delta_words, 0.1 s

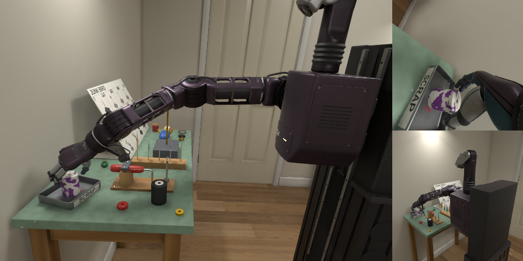R -326 338 571, -44 82 36, -64 -1 -77, 59, tips 13 4 105, 20 75 105, 6 75 105, -8 34 54, -18 32 49. Base. Camera 400, 2 30 95, 100 -7 0

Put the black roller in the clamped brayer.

R right 12 up 28 near 8 tipaway 0 close 1t500500500i500500500m500500500r500500501l500500501
